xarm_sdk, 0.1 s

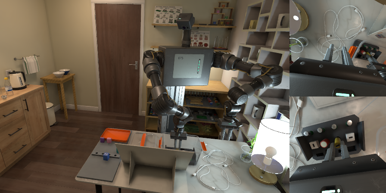R 305 -87 74, 18 -5 -98, -28 -96 0, 19. L 448 158 233, 8 -5 -100, -23 -97 3, 26. Base. Camera 1248 -516 838, -92 18 -36, 18 98 3
right.set_servo_cartesian([305.5, -86.7, 73.6, 180.0, -11.0, -16.1])
right.set_gripper_position(145)
left.set_servo_cartesian([448.3, 158.3, 232.8, 178.3, -5.2, -13.0])
left.set_gripper_position(202)
base.move(0.0, 0.0, 0.0)

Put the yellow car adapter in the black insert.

right.set_servo_cartesian([307.0, -87.3, 72.5, 179.8, -7.6, -16.1])
right.set_gripper_position(0)
left.set_servo_cartesian([448.3, 158.0, 232.8, 178.3, -5.2, -13.0])
base.move(0.0, -0.1, 0.0)
